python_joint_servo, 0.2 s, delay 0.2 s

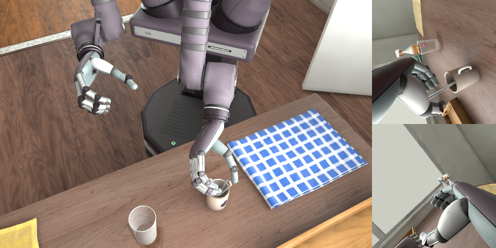R joints -7 32 -2 132 -30 -65 68, 621 -16 270, 32 94 -14, 94 -29 19, 71, tips 14 -1 140, 21 84 141, 4 85 140, -12 85 136, -27 88 120. L joints -40 51 -40 113 22 -30 -74, 678 259 113, 50 67 -55, -74 66 13, 38, tips 15 -14 140, 21 -66 140, 4 -68 141, -12 -66 136, -28 -71 121. Torso joints 480. Camera 1062 298 807, -59 -21 -78, -33 94 0
right.servo_j([-0.128, 0.564, -0.028, 2.298, -0.529, -1.138, 1.191])
right.gripper.move(0.071)
right.move_thumb(0.014, -0.001, 0.140)
right.move_index(0.021, 0.084, 0.141)
right.move_middle(0.004, 0.085, 0.140)
right.move_ring(-0.012, 0.085, 0.136)
right.move_little(-0.027, 0.088, 0.120)
left.servo_j([-0.693, 0.897, -0.702, 1.981, 0.386, -0.527, -1.296])
left.gripper.move(0.038)
left.move_thumb(0.015, -0.014, 0.140)
left.move_index(0.021, -0.066, 0.140)
left.move_middle(0.004, -0.068, 0.141)
left.move_ring(-0.012, -0.066, 0.136)
left.move_little(-0.028, -0.071, 0.121)
torso.move(0.480)

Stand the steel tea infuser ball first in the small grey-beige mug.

right.move_thumb(0.015, -0.001, 0.140)
left.servo_j([-0.884, 0.846, -0.788, 2.068, 0.509, -0.484, -1.343])
left.gripper.move(0.050)
left.move_thumb(0.015, -0.009, 0.139)
left.move_index(0.021, -0.074, 0.141)
left.move_middle(0.004, -0.074, 0.141)
left.move_ring(-0.012, -0.075, 0.136)
left.move_little(-0.028, -0.078, 0.121)
